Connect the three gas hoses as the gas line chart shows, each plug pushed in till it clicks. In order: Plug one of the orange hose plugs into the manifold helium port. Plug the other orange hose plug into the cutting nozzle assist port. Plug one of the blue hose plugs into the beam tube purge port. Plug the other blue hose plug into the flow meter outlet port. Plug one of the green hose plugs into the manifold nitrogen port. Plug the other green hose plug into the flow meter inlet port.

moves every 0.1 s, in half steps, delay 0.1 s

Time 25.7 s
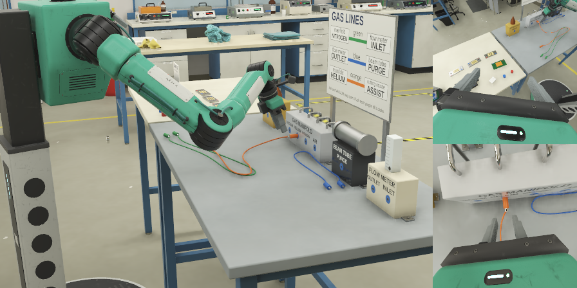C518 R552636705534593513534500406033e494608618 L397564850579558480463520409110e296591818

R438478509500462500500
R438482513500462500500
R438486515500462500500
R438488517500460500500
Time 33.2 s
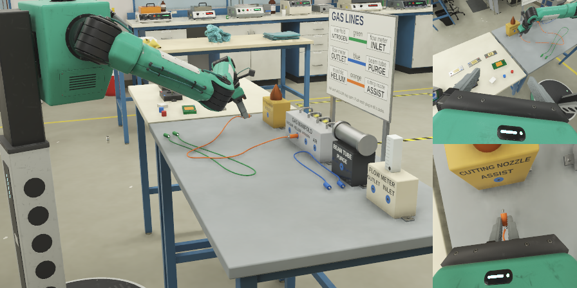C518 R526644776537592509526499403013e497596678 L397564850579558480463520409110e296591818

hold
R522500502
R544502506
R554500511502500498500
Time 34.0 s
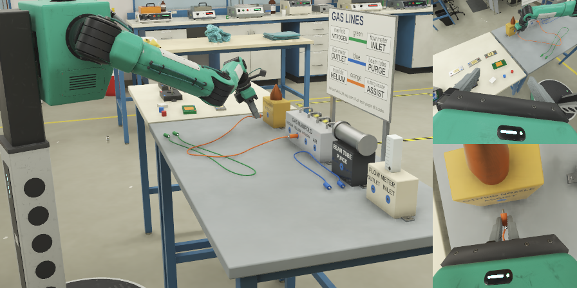C518 R537645778538592510526500403013e497592681 L397564850579558480463520409110e296591818

R520496502
R520498502
R520498502
R524498504
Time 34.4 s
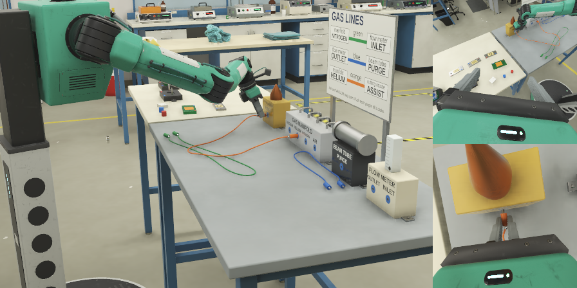C518 R542644780538592510526500403013e497590684 L397564850579558480463520409110e296591818

R528500504
R526500504
hold
R508500498
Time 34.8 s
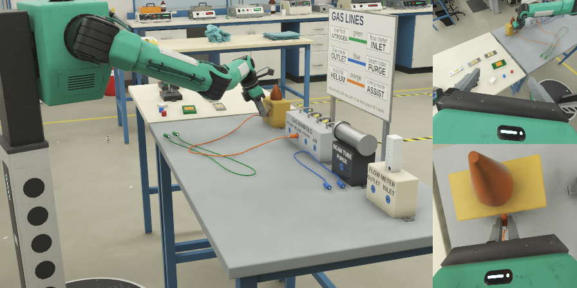C518 R544644780537593509526500403013e496589686 L397564850579558480463520409110e296591818

R498500496
R496500496
R496498496
hold
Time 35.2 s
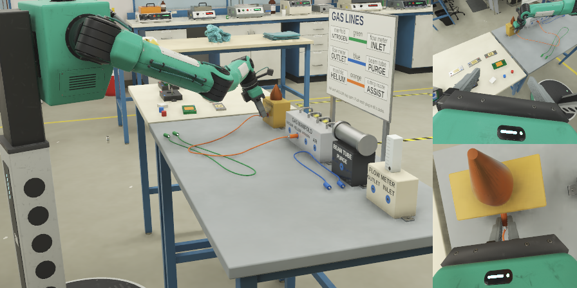C518 R544644780538592510526500403012e497590685 L398564850579558480463520409110e296591818

hold
R496498496500500500521
hold
hold
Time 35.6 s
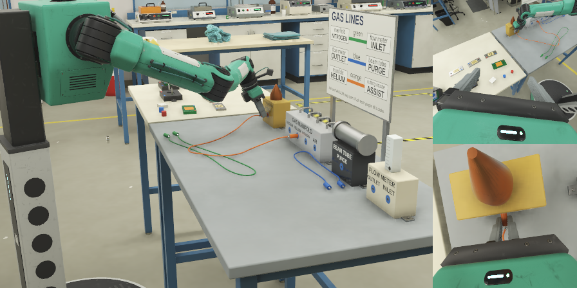C518 R544644780538592510526500403012e497590684 L397564850579558480463520409110e296591818

R500498496
R498496496
R486484492
R470468482500502500500
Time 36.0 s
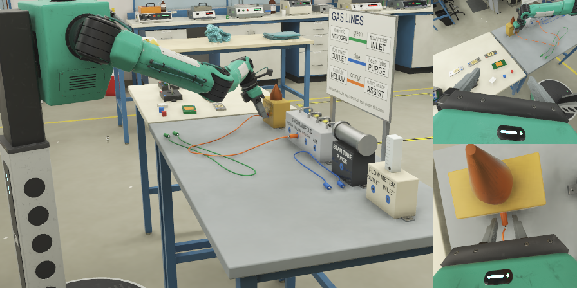C518 R543644780538592510526500403033e497590684 L397564850579558480463520409110e296591818

R462456456500508500500
R463452426500514502500
R479460400500522502500
R493470386500528502500
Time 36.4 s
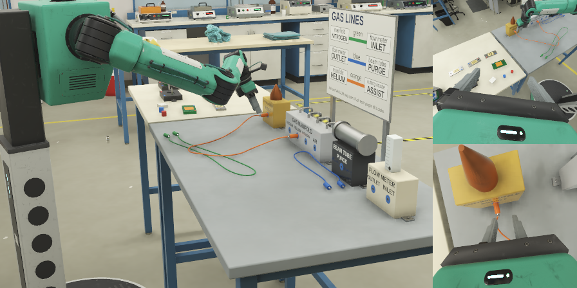C518 R537638774539592509523500403033e501591675 L397564850579558480463520409110e296591818

R505480380500532502500e527496412
R509486380500532502500e525490412
R513490380498532502500
R515492380498532502500e515488412
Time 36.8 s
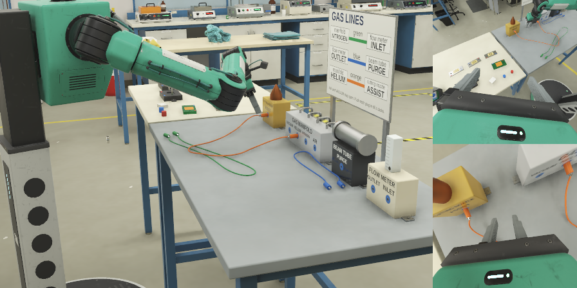C518 R536632751539592502503501400033e506591656 L397564850579558480463520409110e296591818

R519494380500532502500e515478410
R521496378500532502500e509482408
R521498380500532502500
R521498380500532502500
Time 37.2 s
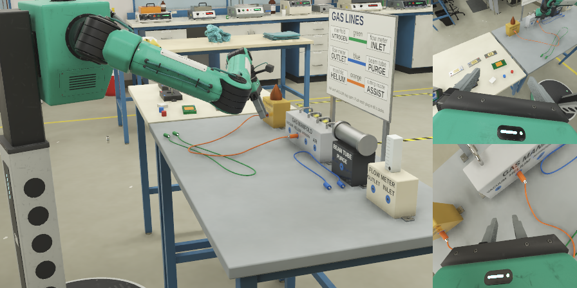C518 R540631724538592492478501402033e509588636 L397564850579558480463520409110e296591818

R523498382500530502500
R523500380500532502500
R523500382500532502500
R523502384500530500500
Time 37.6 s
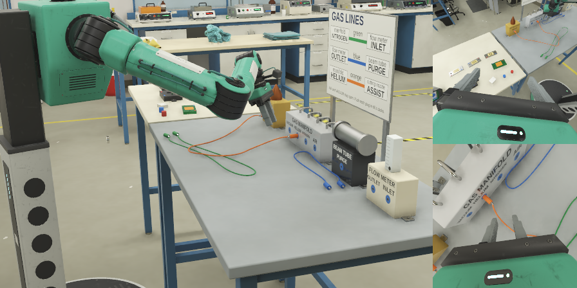C518 R545631700534593484456500410033e506587618 L397564850579558480463520409110e296591818

R525502382500530500500
R525504384500530502500
R527502384500532502500
R525504384500532502503
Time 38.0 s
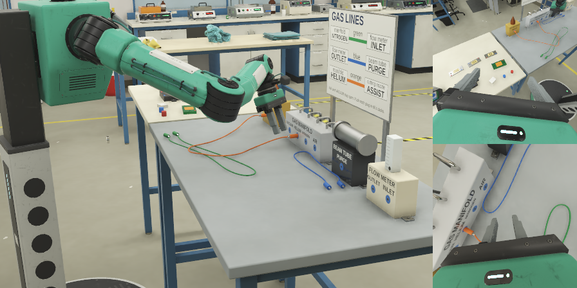C518 R550631676529593477438501422033e502584601 L397564850579558480463520409110e296591818

R525504384500530500500
R525508386500530500500
R529508386500532500500
R529508386500532500500
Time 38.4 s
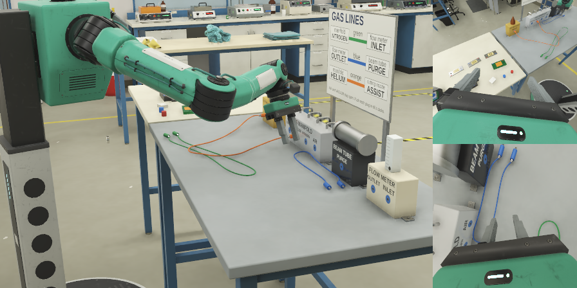C518 R556632652523593472422500437036e496580587 L397564850579558480463520409110e296591818

R529510388500530500500e480472460
R531514388500530500500
R533520394500530500500
R535526406500528500500
